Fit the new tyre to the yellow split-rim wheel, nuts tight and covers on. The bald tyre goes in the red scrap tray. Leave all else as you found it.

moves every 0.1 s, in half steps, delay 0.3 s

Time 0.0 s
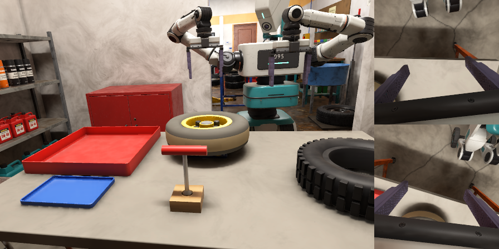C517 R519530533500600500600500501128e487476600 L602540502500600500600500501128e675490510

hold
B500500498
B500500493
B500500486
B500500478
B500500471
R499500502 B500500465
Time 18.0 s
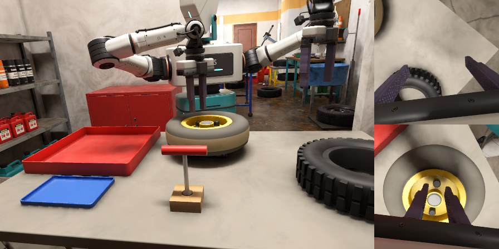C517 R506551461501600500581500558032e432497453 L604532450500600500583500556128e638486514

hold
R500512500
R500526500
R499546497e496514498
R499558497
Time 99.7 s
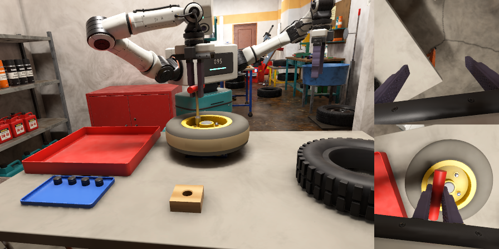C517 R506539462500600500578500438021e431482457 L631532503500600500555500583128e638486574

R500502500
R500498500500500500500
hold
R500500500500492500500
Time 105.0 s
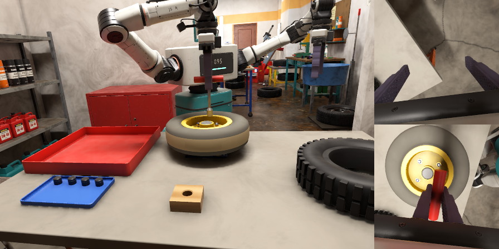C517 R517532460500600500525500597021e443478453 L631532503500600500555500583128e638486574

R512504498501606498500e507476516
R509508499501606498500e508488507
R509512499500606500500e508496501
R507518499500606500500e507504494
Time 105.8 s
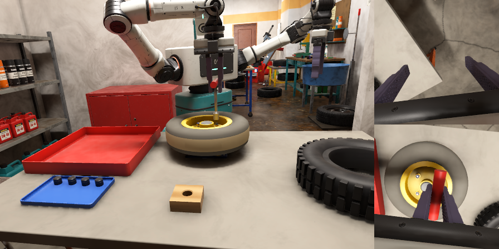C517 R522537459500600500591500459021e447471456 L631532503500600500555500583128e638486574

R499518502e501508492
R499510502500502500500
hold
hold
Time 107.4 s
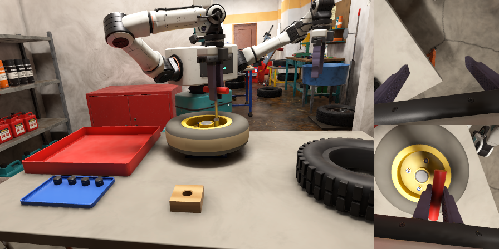C517 R522542459500600500564500577021e448481449 L631532503500600500555500583128e638486574

R500498500500388500500e506516491
R500498500500386500500
R500498500500386500500e505514493
R500500500500388500500
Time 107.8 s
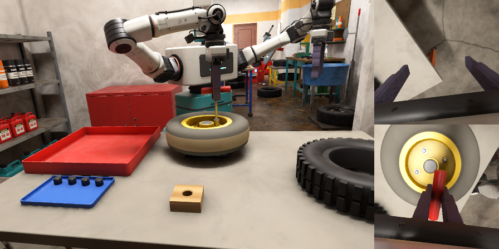C517 R522542459500600500482500598021e449486446 L631532503500600500555500583128e638486574

R499500502500388500500
R499500502500386500500e505514493
R500500500500386500500
R500500500500388500500
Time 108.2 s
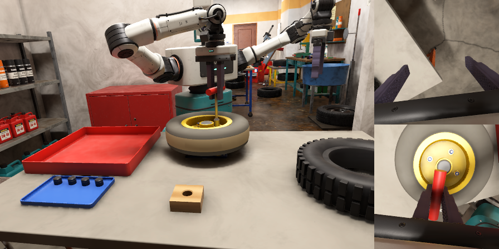C517 R522542459500600500413500549021e450489444 L631532503500600500555500583128e638486574

R500500500500388500500e502512494
R500500500500386500500
R500498500500386500500
R500498500500388500500e502514494
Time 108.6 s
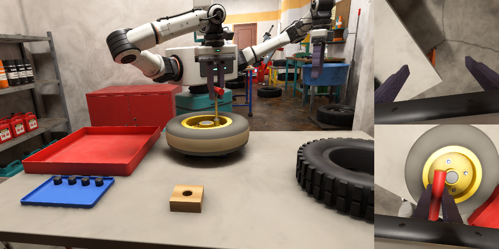C517 R522541459500600500411500455021e452494442 L631532502500600500555500583128e638486574

R500498500500396500500
R500492500500436500500
R500486500500486500500
R500488500500546500500
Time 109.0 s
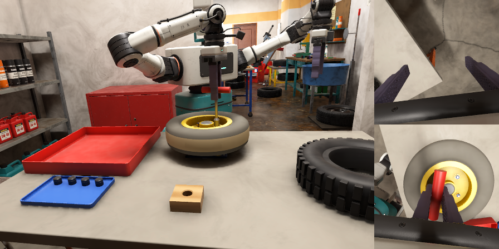C517 R522541459500600500475500403021e453497441 L631532503500600500555500583128e638486574

R499496502498592499500e495482507
R500500500500612500500
R500498500500614500500e493480508
R500498500500614500500
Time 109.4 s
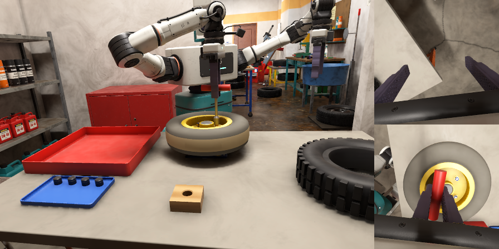C517 R522540459500600500459500409021e453497441 L631532503500600500555500583128e638486574

R502498501500614500500
R500500500500614500500e494482509
R500500500500616500500
R500498500500616500500e492480510
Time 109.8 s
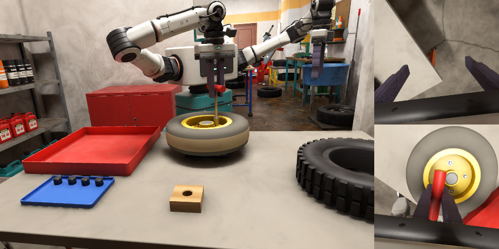C517 R522540459500600500401500484021e452492443 L631532503500600500555500583128e638486574

R500498500500614500500
R500498500500614500500
R498500499500616500500e494482510
R500500500500616500500
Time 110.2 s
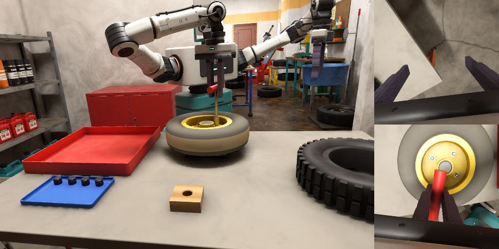C517 R522540459500600500419500558021e451489445 L631532503500600500555500583128e638486574

R500498500500614500500e495478513
R500498500500614500500
R500498500500616500500
R499498502500616500500e495478513
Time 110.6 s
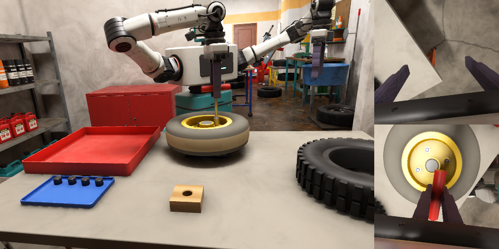C517 R522540459500600500494500600021e449485447 L631532503500600500555500583128e638486574

R499498502501614498500
R500498500500614500500
R500500500500616500500e498476516
R502500501500616500500
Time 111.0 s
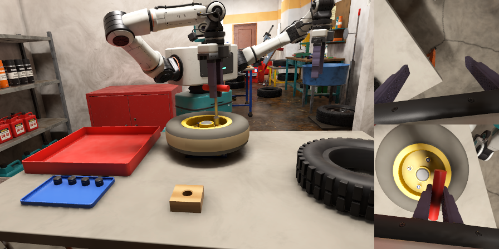C517 R522540459500600500581500559021e448479450 L631532503500600500555500583128e638486574

R500498500501614498500
R500498500501614498500e496474520
R500500500500608500500
R500506500500566500500
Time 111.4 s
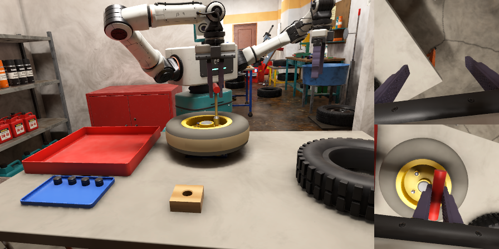C517 R522540459500600500599500485021e448476452 L631532503500600500555500583128e638486574

R499512502500522500500
R500508500
hold
hold
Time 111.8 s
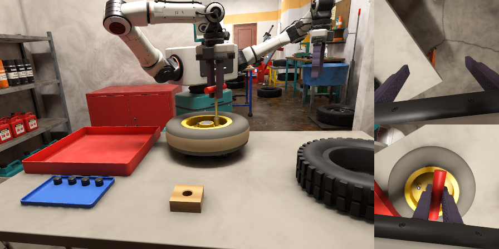C517 R522541459500600500571500430021e447471456 L631532503500600500555500583128e638486574

hold
R500500500500452500500
R500500500500402500500e502520486
R500500500500386500500
R500498500500386500500
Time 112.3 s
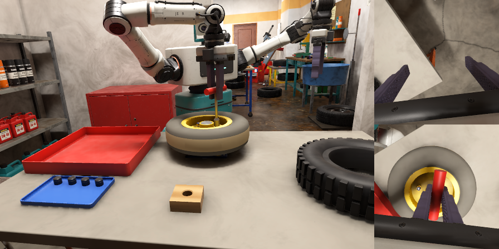C517 R522541459500600500575500434021e447473454 L631532503500600500555500583128e638486574

R500498500500386500500e502522486
R500498500500386500500
R500498500500386500500e503518488
R500500500502386501500
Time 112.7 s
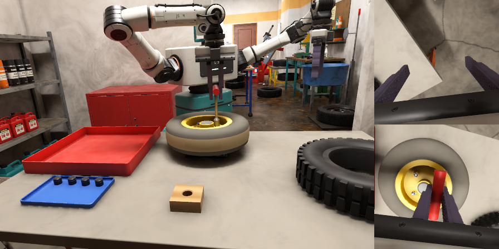C517 R522541459500600500599500514021e448478451 L631532503500600500555500583128e638486574

R500500500500386500500e505518489
R500500500500384500500
R500500500500384500500
R500500500500386500500e504516491
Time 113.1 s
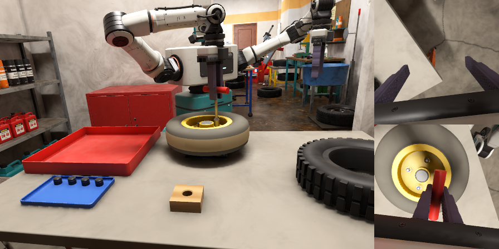C517 R522541459500600500561500579021e448481449 L631532503500600500555500583128e638486574

R500500500500386500500
R500500500500384500500e506516491
R500500500500384500500
R500500500500386500500e505514493
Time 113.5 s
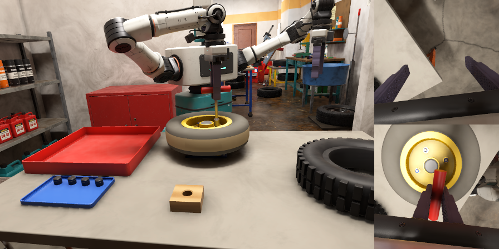C517 R522541459500600500477500597021e449486446 L631532503500600500555500583128e638486574

R500500500500386500500
R500498500500386500500
R500498500500386500500e505514493
R500500500500384500500
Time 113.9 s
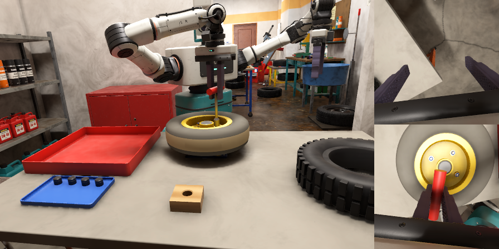C517 R522541459500600500406500533021e451490444 L631532503500600500555500583128e638486574

R500500500500384500500
R500500500500386500500e505516493
R500498500500386500500
R500498500500394500500e504512495
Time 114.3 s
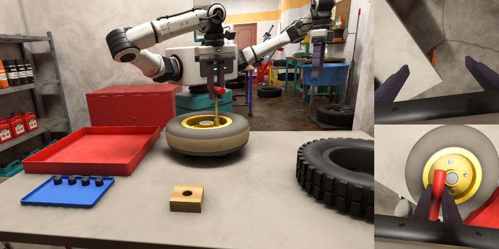C517 R522541459500600500415500448021e452494442 L631532503500600500555500583128e638486574

R500492500500434500500
R500486500500486500500
R500488500498546499500
R500496500498592499500e491482507
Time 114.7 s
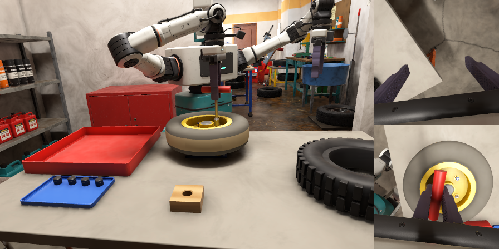C517 R522541459500600500473500404021e453497441 L631532503500600500555500583128e638486574

R500500500500610500500
R500498500500614500500
R500498500500614500500e494480509
R499500502500614500500
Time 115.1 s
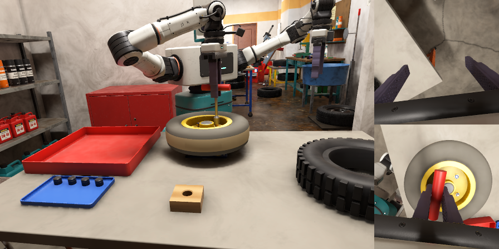C517 R522539459500600499448500415021e453494442 L631532503500600500555500583128e638486574

R499500502500616500500
R500498500500616500500e494482509
R501498498500614500500
R500498500500614500500e494480510
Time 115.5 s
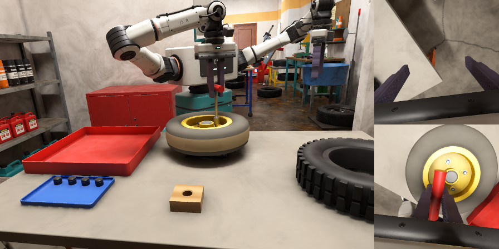C517 R522539459500600500400500497021e451490444 L631532503500600500555500583128e638486574

R500500500500616500500
R500498500500616500500e494480510
R500498500500614500500
R499498502500614500500e493480512
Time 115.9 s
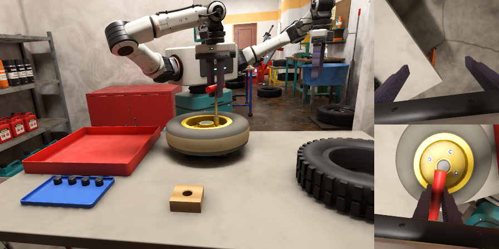C517 R522539459500600500435500576021e450486446 L631532503500600500555500583128e638486574

R499500502500616500500
R500498500500616500500
R500498500500614500500e495478513
R500500500500614500500
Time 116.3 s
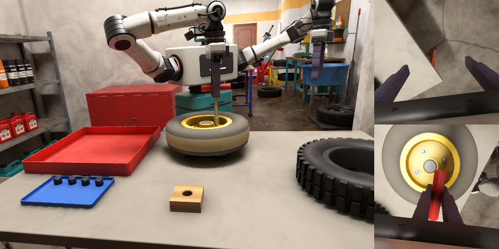C517 R522539459500600500518500598021e449482448 L631532503500600500555500583128e638486574

R500500500500616500500e494478515
R500498500501616498500
R502498501501616498500e495476517
R499498502500614500500
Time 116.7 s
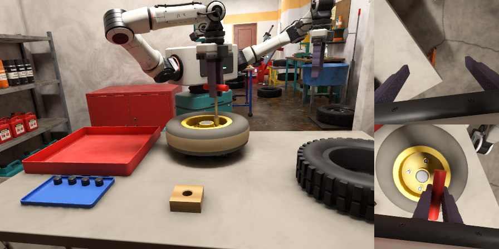C517 R522539459500600500582500558021e448478450 L631532503500600500555500583128e638486574

R499498502500614500500
R500500500500608500500
R500506500500566500500
R500512500500522500500e500510494
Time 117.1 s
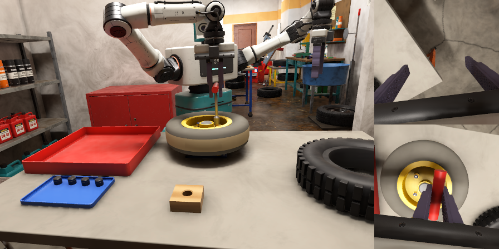C517 R522539459500600500593500462021e447472455 L631532503500600500555500583128e638486574

Re501514492
R500502500
hold
hold
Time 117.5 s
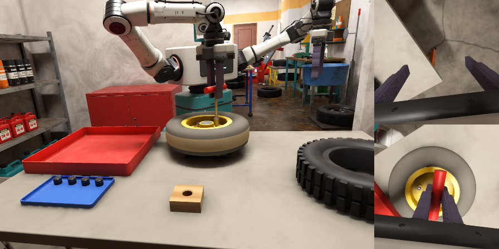C517 R522541459500600500570500428021e447473455 L631532503500600500555500583128e638486574

R500498500500450500500
R500498500500402500500
R500500500502386501500e502522484
R500500500502386501500
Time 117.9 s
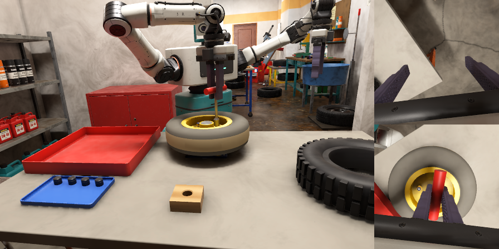C517 R522541459500600500580500440021e447474454 L631532503500600500555500583128e638486574

R500500500500386500500
R500500500500384500500e501520487
R500500500500384500500
R500500500500384500500e503518488
